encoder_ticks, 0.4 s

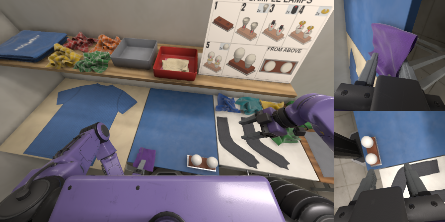R joints 114 116 77 138 -37 -107 -20, 310 -336 330, 8 41 -91, 98 -20 0, 60. L joints 57 15 20 122 -147 -141 110, 206 146 23, 81 -14 -58, -57 9 -82, 46. Torso joints 838. Base. Head 0 57. Camera 120 0 780, 54 0 -84, 0 -100 0
3340,3366,2919,3613,1632,825,1825,60,2699,2216,2271,3432,379,441,3303,46,838,0,0,2048,2048,2701

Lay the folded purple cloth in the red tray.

3340,3366,2919,3613,1632,825,1825,60,2699,2216,2271,3432,379,440,3303,40,838,0,0,2048,2050,2701
